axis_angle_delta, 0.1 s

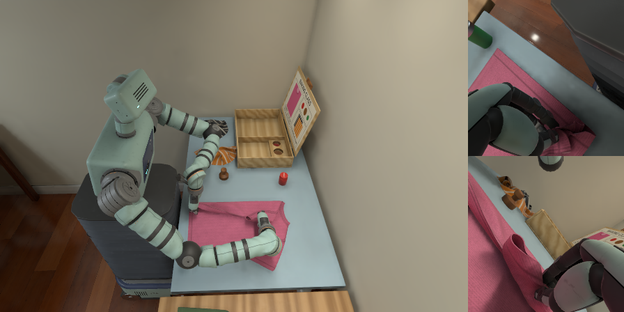R 572 -139 35, 8 46 -89, -6 89 45, 0, tips 9 37 102, 14 49 105, 3 49 105. L 281 -58 30, 3 42 -91, 7 90 42, 0, tips 12 -37 102, 18 -47 104, 2 -47 104. Base. Camera 421 -772 1042, 3 72 -70, 100 -2 2

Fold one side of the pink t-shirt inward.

right position: 0.1 0.0 -0.1; thumb: 0.5 1.2 -0.4; index: 0.3 -1.1 -0.3; middle: 0.1 -0.6 -0.2
left position: 0.0 0.0 0.0; thumb: 0.3 -1.1 -0.4; index: -0.1 0.8 -0.3; middle: 0.1 0.3 -0.2
base: 0.0 0.0 0.0
